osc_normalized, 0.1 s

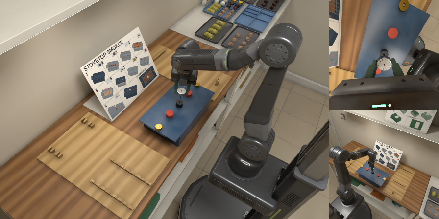R 444 -53 185, 0 1 -100, -91 -42 0, 40. Base. Camera 95 743 1036, 31 -58 -75, -84 -54 7

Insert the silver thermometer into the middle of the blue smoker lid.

[0.000, 0.005, -0.037, 0.000, 0.000, 0.000, 0.45, 0.000, 0.000, 0.000]
